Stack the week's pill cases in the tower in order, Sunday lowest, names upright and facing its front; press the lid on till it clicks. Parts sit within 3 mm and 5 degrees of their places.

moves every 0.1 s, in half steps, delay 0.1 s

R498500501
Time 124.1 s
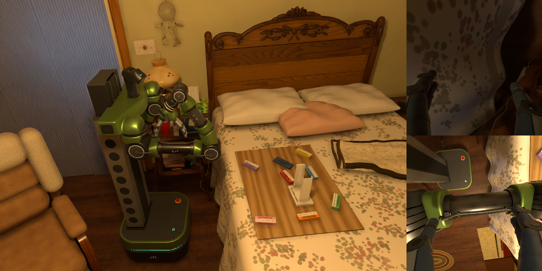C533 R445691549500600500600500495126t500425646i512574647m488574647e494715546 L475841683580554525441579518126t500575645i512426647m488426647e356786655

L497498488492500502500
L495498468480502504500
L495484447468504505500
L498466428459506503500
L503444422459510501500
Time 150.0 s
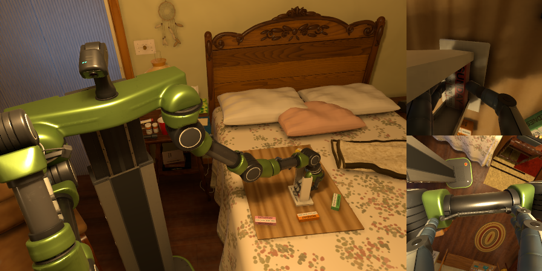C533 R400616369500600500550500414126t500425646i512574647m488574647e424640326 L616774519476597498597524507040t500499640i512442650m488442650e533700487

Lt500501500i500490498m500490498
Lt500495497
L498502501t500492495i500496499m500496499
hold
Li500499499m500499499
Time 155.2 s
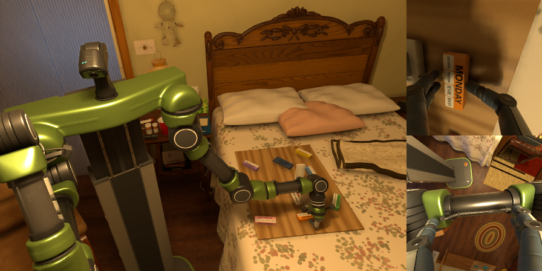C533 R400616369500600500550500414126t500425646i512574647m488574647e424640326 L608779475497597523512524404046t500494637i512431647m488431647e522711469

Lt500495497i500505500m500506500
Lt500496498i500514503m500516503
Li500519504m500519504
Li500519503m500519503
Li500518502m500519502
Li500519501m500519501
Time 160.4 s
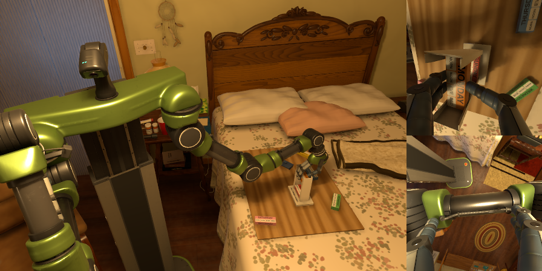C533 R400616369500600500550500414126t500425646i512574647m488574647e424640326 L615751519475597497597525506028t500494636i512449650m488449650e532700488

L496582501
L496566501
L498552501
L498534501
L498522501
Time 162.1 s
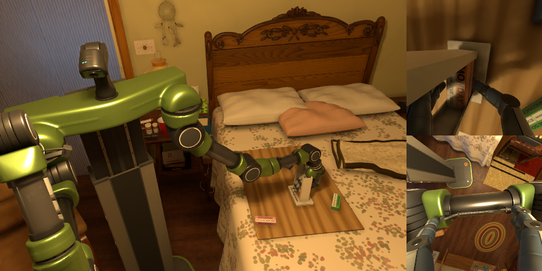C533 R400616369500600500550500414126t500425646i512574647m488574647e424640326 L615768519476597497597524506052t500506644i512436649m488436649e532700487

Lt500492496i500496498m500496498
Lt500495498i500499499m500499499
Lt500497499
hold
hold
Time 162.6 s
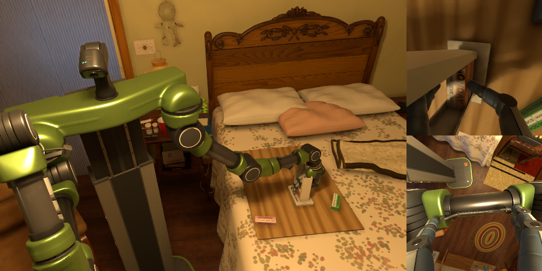C533 R400616369500600500550500414126t500425646i512574647m488574647e424640326 L615768519476597497597524506049t500497639i512431647m488431647e532700487

L498480501t500499499
L498460501t500498499
L496434501t500498498
L496416501t500499500
L496398501
L498386501t500501501
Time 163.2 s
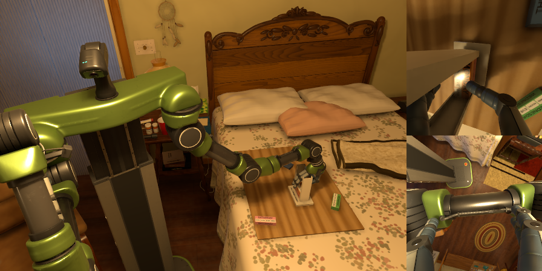C533 R400616369500600500550500414126t500425646i512574647m488574647e424640326 L615758519476597497597524506047t500495638i512431647m488431647e531701487

L498380501
L498380501
L496390501
L496408501
L496438501
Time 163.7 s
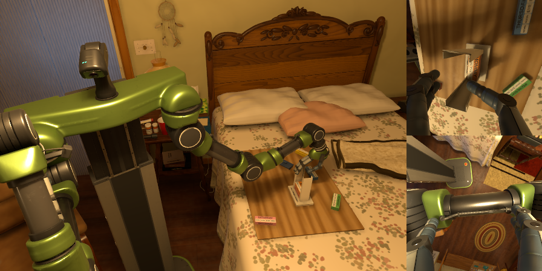C533 R400616369500600500550500414126t500425646i512574647m488574647e424640326 L615735519476597498597524506048t500496639i512431647m488431647e534698488

hold
hold
hold
L498496501
hold
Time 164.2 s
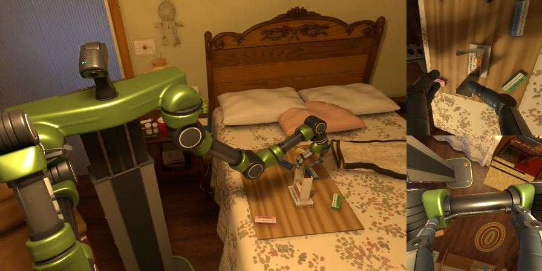C533 R400616369500600500550500414126t500425646i512574647m488574647e424640326 L615729519476597497597524506048t500496639i512431647m488431647e535697489

hold
Lt500492494i500493498m500494499
Lt500491493
Lm500494499
Li500495499m500495499
Lm500497499
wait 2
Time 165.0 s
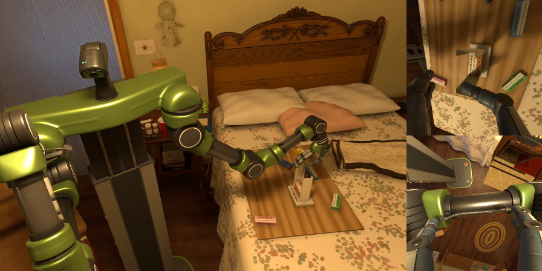C533 R400616369500600500550500414126t500425646i512574647m488574647e424640326 L615729519476597497597524506048t500487632i512421645m488422645e535697489

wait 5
B498501500
B493504500
B485509500
B477514500
B470519500
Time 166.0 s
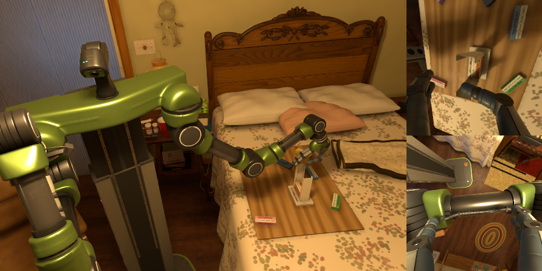C533 R400616375500600501550501414126t500425646i512574647m488574647e424640333 L615729525476597498597524506048t500487632i512421645m488422645e535697496

B463523500
B456526500
B451529500
B447532500
B444534500
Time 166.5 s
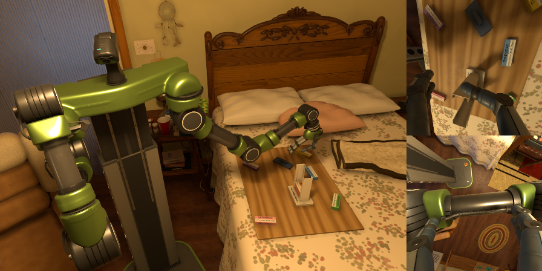C533 R400616404500600500550500414126t500425646i512574647m488574647e424640361 L616729554476597497597524506048t500487632i512421645m488422645e536697524

B442535500
B440536500
B439536500
B440536499
B443535499
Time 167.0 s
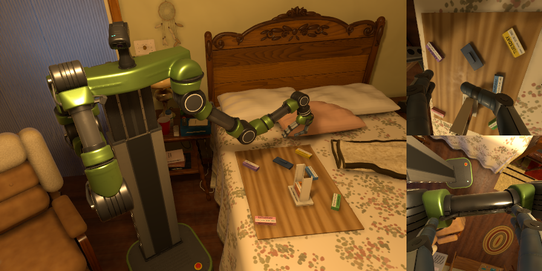C533 R401616438500600500550500414126t500425646i512574647m488574647e425640391 L616730588476597497597524506048t500487632i512421645m488422645e536697553

B446533500
B450530500
B454527500
B460524500
B467520500
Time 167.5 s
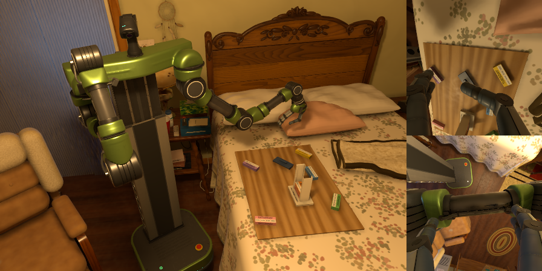C533 R401616472500600500550500413126t500425646i512574647m488574647e425640428 L617730622476597497597524506048t500487632i512421645m488422645e537697591

B474516500
B481511500
B489507500
hold
hold
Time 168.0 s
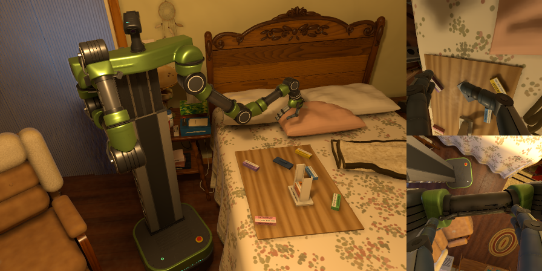C533 R401616483500600500550500413126t500425646i512574647m488574647e425640439 L617729632476597497597524506048t500487632i512421645m488422645e537697601

hold
hold
hold
hold
hold
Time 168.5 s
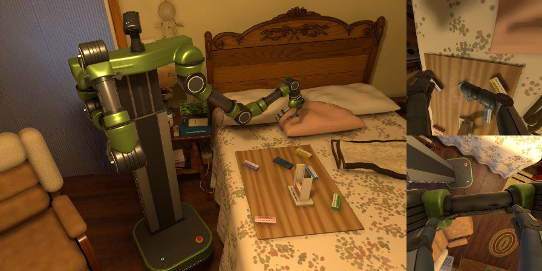C533 R401616482500600500550500413126t500425646i512574647m488574647e425640439 L617730632476597497597524506048t500487632i512421645m488422645e537697601

hold
hold
R496502499 L498500501
R496514501e505516503 L496512501e502514499
R497532503e505534503 L497530503e502532499
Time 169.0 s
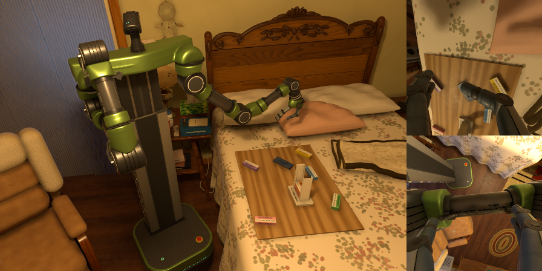C533 R401617482500600500550500413126t500425646i512574647m488574647e425641439 L617730632476597497597524506048t500487632i512421645m488422645e537697601

R497550503e502552501 L496548501e500548500
R496558501e502558501 L498556501e500554500
R496556501e502556501 L498554501e502554499
R496544501e502546501 L498542501e502548499
L496524501
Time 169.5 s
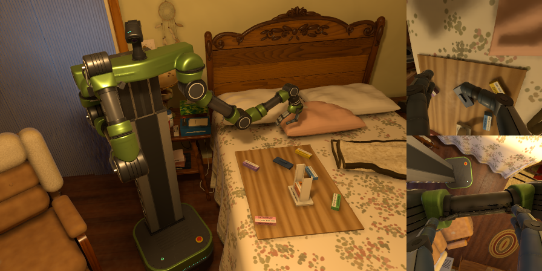C533 R401627482500600500550500413126t500425646i512574647m488574647e425651439 L617741632476597497597524506048t500487632i512421645m488422645e537708601

R496510501
hold
hold
hold
hold
R496500501 L502508491502524501500
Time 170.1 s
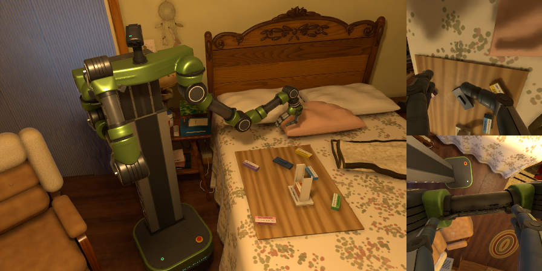C533 R401629482500600500550500413126t500425646i512574647m488574647e425653439 L617742632476597497597524506048t500487632i512421645m488422645e537709601

L508518483505548503500
L513530473506576507500
L515536466508592506500
L517540464508602506500
L519542463505606505500
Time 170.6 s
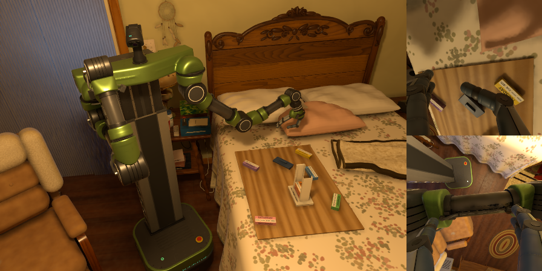C533 R401629482500600500550500413126t500425646i512574647m488574647e425653439 L619747628474596512590528467048t500487632i512421645m488422645e539709598

L518544462505606505500
L520544461505606505500
L520542455504608505500
L520540453504608505500
L520538446501608504500
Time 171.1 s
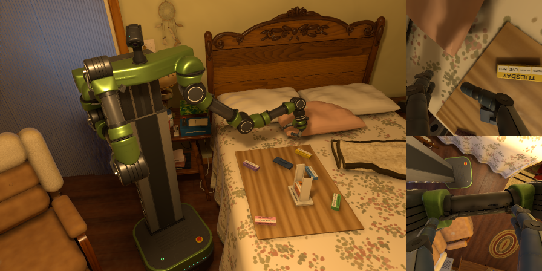C533 R401629482500600500550500413126t500425646i512574647m488574647e425652439 L624756620487594532542534416048t500487632i512421645m488422645e541708594

L519538444501608504500
L519536443499608504500
L516536441499608502500
L515538444499604502500
L512542447498596501500
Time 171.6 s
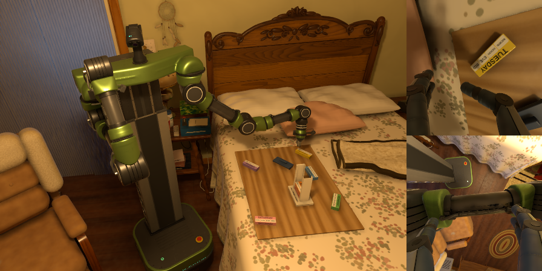C533 R401629482500600500550500413126t500425646i512574647m488574647e425652439 L629764609511594533471535411048t500487632i512421645m488422645e543707589

L507544452498584501500
L503540460498568501500
L501526475500544500500
L501512487
L499502496500508500500
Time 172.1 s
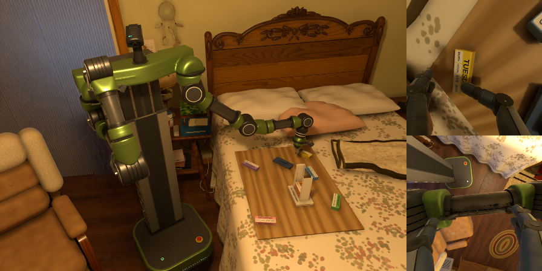C533 R401629482500600500550500413126t500425646i512574647m488574647e425652439 L631772600525594524432534435048t500487632i512421645m488422645e544707586

hold
hold
hold
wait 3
L496508501
L495520504
